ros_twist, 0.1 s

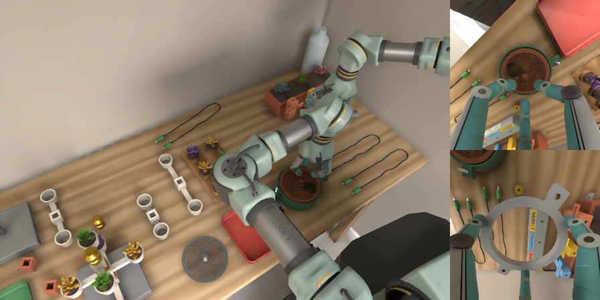R 618 -179 155, 0 0 -100, 94 -35 0, 136, tips 0 -78 147, 66 38 147, -64 37 148. L 467 3 129, 0 0 -100, -3 100 0, 35, tips 0 26 147, 22 -12 146, -22 -13 146. Base. Camera 94 461 918, 54 -27 -80, -41 -91 3

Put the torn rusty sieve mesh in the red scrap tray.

right_twist: {linear: {x: 0.000, y: 0.000, z: 0.000}, angular: {x: 0.00, y: 0.00, z: 0.00}}
right_gripper: {position: 0.121}
right_thumb: {thumb_x: 0.000, thumb_y: 0.000, thumb_z: 0.000}
right_index: {index_x: 0.000, index_y: 0.000, index_z: 0.000}
right_middle: {middle_x: 0.000, middle_y: 0.000, middle_z: 0.000}
left_twist: {linear: {x: 0.002, y: 0.001, z: -0.021}, angular: {x: 0.00, y: 0.00, z: 0.00}}
left_gripper: {position: 0.035}
left_thumb: {thumb_x: 0.000, thumb_y: -0.009, thumb_z: 0.000}
left_index: {index_x: 0.000, index_y: 0.000, index_z: 0.000}
left_middle: {middle_x: 0.013, middle_y: 0.005, middle_z: 0.001}
cmd_vel: {linear: {x: 0.000, y: 0.000}, angular: {z: 0.00}}
